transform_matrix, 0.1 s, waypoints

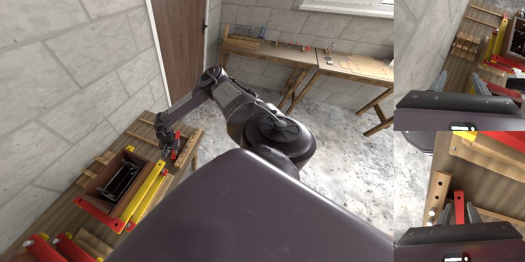R 466 -258 78, 3 -4 -100, 78 63 0, 37. L 627 369 415, 25 -43 -87, -87 -50 0, 60. Base. Camera 105 -56 809, 38 -46 -80, -77 -64 0
right matrix: -0.626 0.779 0.028 0.466 0.778 0.627 -0.040 -0.258 -0.049 -0.003 -0.999 0.078; gripper: 0.037
left matrix: 0.435 -0.866 0.246 0.627 -0.753 -0.500 -0.427 0.369 0.493 0.001 -0.870 0.415; gripper: 0.060
base: 0.000 0.000 0.000

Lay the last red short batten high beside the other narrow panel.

right matrix: -0.600 0.800 -0.001 0.466 0.800 0.600 -0.007 -0.257 -0.005 -0.005 -1.000 0.063; gripper: 0.046
left matrix: 0.435 -0.866 0.247 0.626 -0.753 -0.500 -0.428 0.368 0.494 0.000 -0.870 0.415
